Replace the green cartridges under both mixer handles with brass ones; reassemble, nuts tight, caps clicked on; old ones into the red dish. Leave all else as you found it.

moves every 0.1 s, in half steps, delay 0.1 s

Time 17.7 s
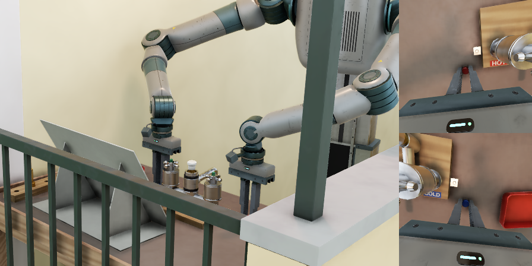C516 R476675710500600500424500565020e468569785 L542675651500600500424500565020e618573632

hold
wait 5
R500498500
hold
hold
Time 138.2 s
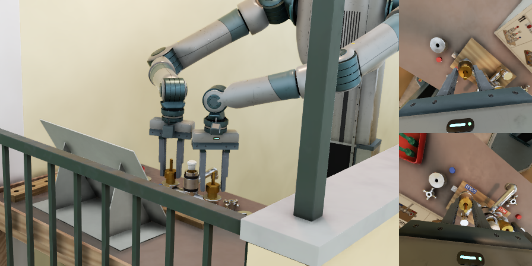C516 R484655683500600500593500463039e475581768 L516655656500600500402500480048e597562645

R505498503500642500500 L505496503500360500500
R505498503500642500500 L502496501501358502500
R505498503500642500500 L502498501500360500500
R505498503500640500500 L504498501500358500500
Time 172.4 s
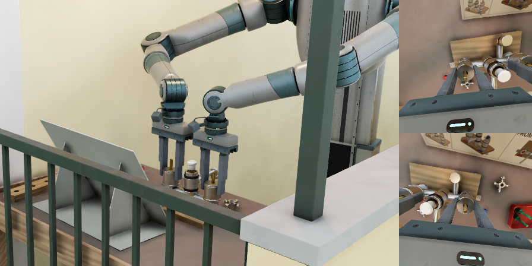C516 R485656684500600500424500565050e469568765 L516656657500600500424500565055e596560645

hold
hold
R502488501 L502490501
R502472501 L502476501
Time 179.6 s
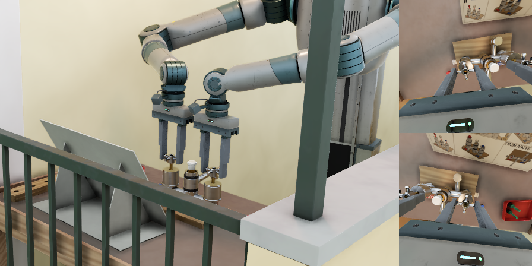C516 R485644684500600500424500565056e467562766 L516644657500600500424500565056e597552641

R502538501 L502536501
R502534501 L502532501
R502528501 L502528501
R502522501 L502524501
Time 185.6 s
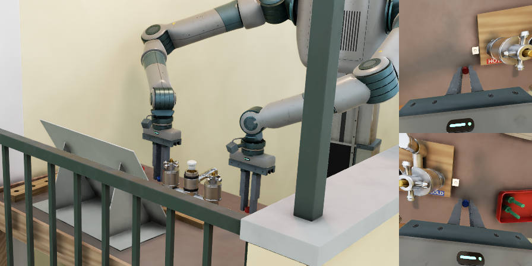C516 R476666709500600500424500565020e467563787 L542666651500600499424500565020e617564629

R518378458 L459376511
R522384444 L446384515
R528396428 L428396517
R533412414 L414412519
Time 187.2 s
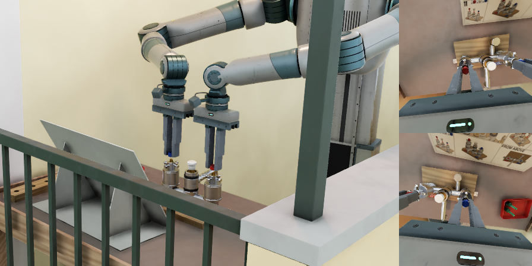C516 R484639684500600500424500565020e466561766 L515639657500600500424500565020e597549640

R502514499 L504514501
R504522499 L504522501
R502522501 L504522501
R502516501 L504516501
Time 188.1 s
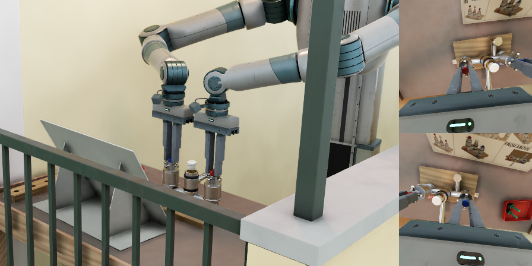C516 R484643684500600500424500565020e467562766 L516643657500600500424500565020e597552641

hold
hold
hold
R504492501 L504492501
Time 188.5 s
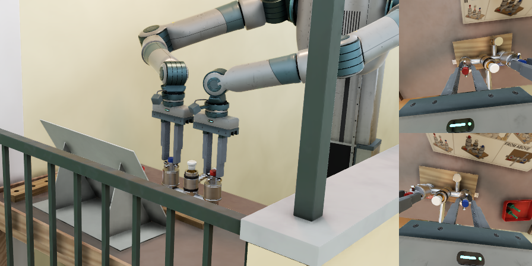C516 R484643684500600500424500565035e467563766 L516643657500600500424500565035e596552641

R504486501 L504486501
R502480501 L504480501
R502478499 L502476501
R502480499 L502480501
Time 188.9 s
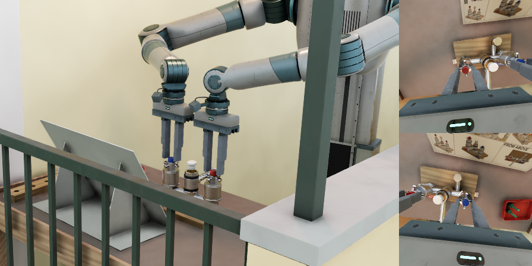C516 R485641684500600500424500565035e467562766 L516641657500600500424500565035e597551641

R502486501 L504486501
R502492501 L504492501
hold
hold
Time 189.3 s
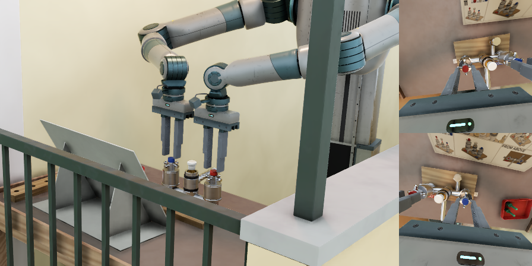C516 R484639684500600500424500565035e466561766 L516639657500600500424500565035e597550640

R504496501500500500471 L502496501500500500471
hold
hold
R502498501
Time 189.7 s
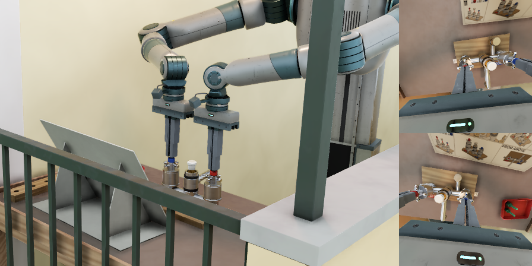C516 R484639684500600500424500565005e466561766 L516639657500600500424500565003e597549640

L504502501
L504510501
L504518501
L502522501
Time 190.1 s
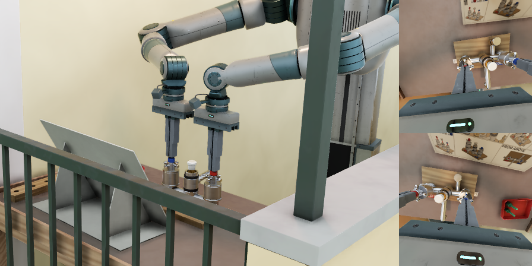C516 R484639684500600500424500565003e466561766 L516640657500600500424500565003e597550640

L502528501
L504534501
L504538501
L504540501
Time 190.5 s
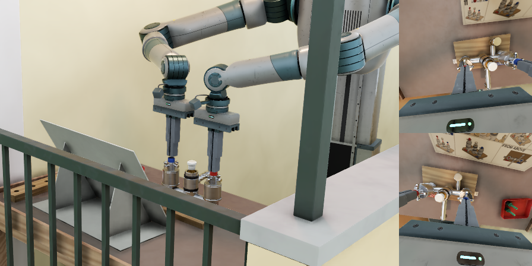C516 R485639684500600500424500565003e466561766 L516640657500600499424500565003e596551641

hold
hold
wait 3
R497500497
hold
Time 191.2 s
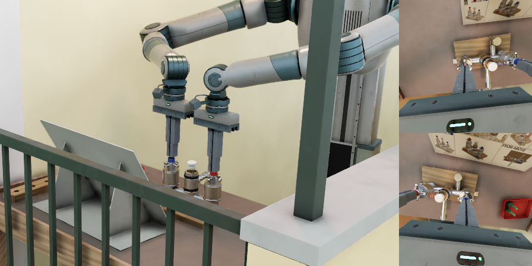C516 R485639684500600500424500565003e466561766 L516640657500600499424500565003e596551641

R497502497
R497500497
hold
hold
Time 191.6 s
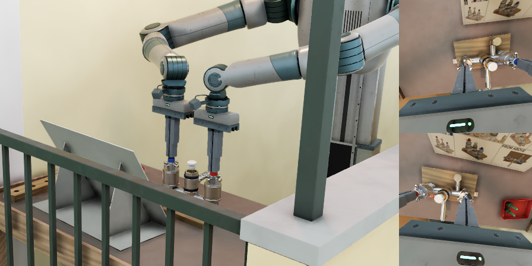C516 R484639684500600500424500565003e466561766 L516640657500600499424500565003e596551641

hold
R500508500 L504526501
R500516500 L504506501
R500524500 L504468501
R502524499 L504426499501500502540
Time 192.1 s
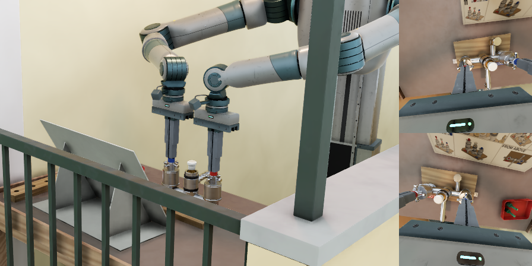C516 R484640684500600500424500565003e467562766 L516640657500600500424501565003e596551641

R502532499 L507386496501500502540
R500538500 L512378491501500502540
R500542500 L513402488502500499527
L509432489
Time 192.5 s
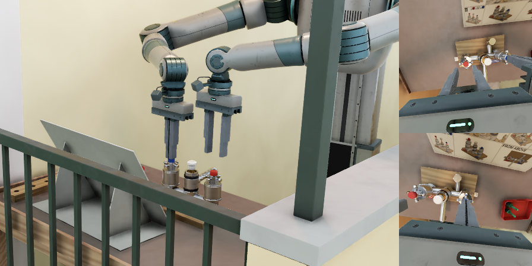C516 R484641684500600500424500565003e467562766 L517625656499600500424500565043e598541637

L506464492
hold
hold
hold
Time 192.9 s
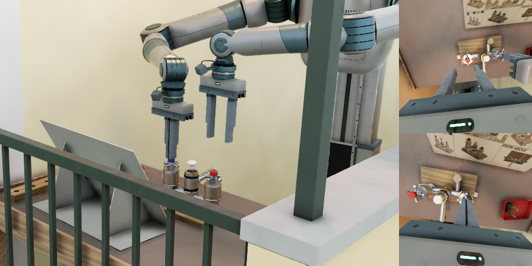C516 R484641684500600500424500565003e467562765 L518616655499600500424499565069e600536635

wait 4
L497504495
L494504493
hold
hold
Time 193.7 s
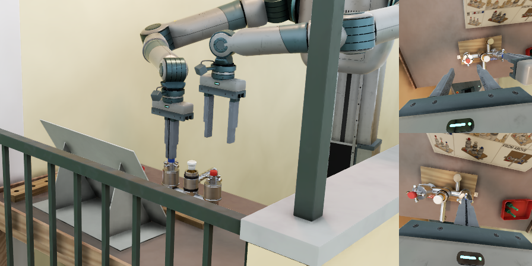C516 R484641684500600500424500565003e467562765 L518617655500600500424500565070e599536635

hold
R502528499
R502508499
R502470499
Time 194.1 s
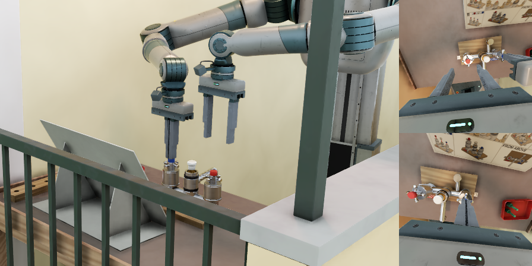C516 R484641684500600500424500565003e467562765 L518617655500600500424500565070e599536635

R500428500498500501540
R497388505499500502540
R497374513499500502540
R496396516500500500534
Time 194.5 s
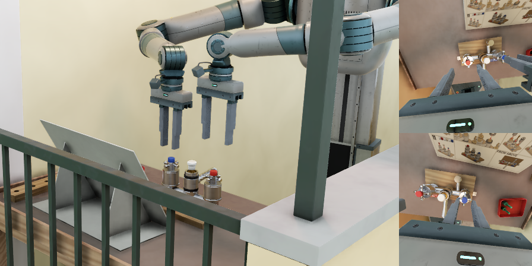C516 R483632683500600500424500565036e465558766 L517617654500600501424500565070e600536634

R493428512
R493464506
hold
hold
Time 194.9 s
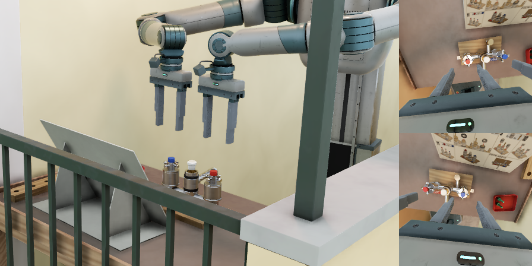C516 R482617685500600500424500565070e464552768 L517617654500600500424500565070e600536634

L504500501
hold
R505498503
hold
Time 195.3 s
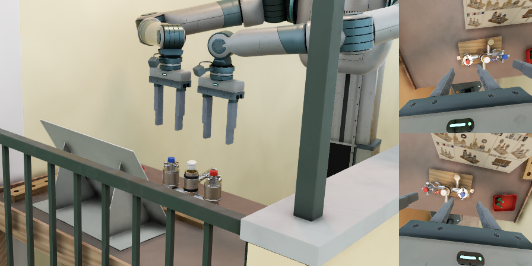C516 R482617685500600500424500565070e463551768 L517617654500600500424500565070e600536634

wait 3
R504498501
R507498502
hold
R507498502
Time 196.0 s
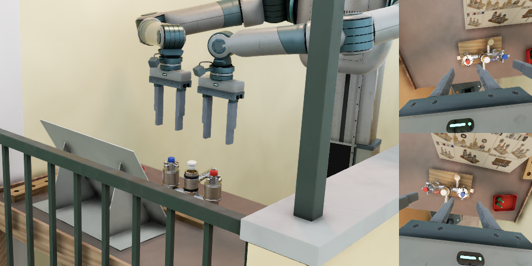C516 R482617685500600500424500565070e463551768 L517617654500600500424500565070e600536634

hold
hold
hold
hold
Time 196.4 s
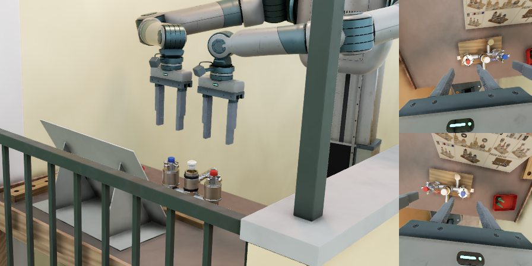C516 R482617686500600500424500565070e464551769 L517617654500600500424500565070e600536634

hold
hold
hold
hold
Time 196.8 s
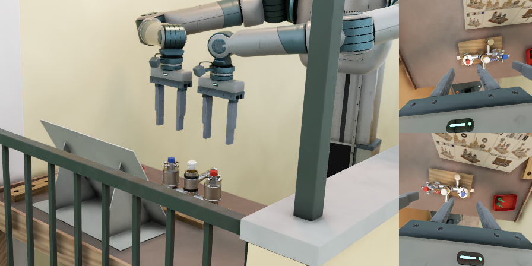C516 R482617686500600500424500565070e464551769 L517617654500600500424500565070e600536634

done
